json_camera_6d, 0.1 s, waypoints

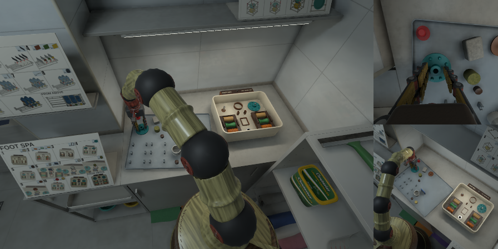R -282 11 1079, -1 59 80, 99 -12 9, 39. Base. Camera 1737, 0 -59 -81
{"arm": {"position": [-0.282, 0.011, 1.079], "rotation": [-0.149, -0.796, 0.586, 0.989, -0.116, 0.093], "gripper": 0.039}, "base": [0.000, 0.000, 0.000]}

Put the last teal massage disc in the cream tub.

{"arm": {"position": [-0.282, 0.010, 1.080], "rotation": [-0.145, -0.795, 0.589, 0.989, -0.113, 0.091], "gripper": 0.018}, "base": [0.000, 0.000, 0.001]}
